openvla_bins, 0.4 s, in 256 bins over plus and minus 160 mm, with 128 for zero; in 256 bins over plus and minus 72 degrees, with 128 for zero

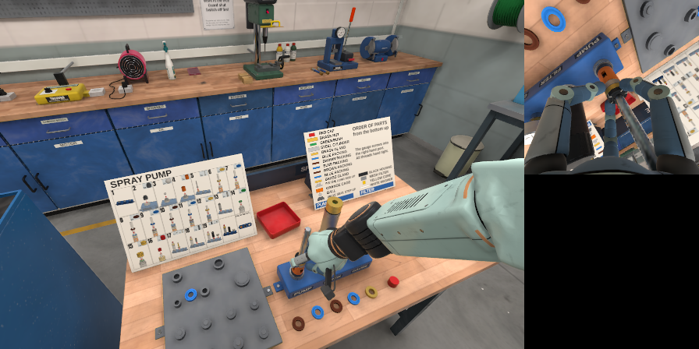R 110 224 608, -34 51 79, -68 -71 16, 27, tips 0 -19 144, 21 10 146, -22 9 146. Base. Camera 669, 0 -78 -62

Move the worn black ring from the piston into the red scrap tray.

127 128 129 128 128 128 23 128 128 128 128 128 128 128 128 128 128 128 128
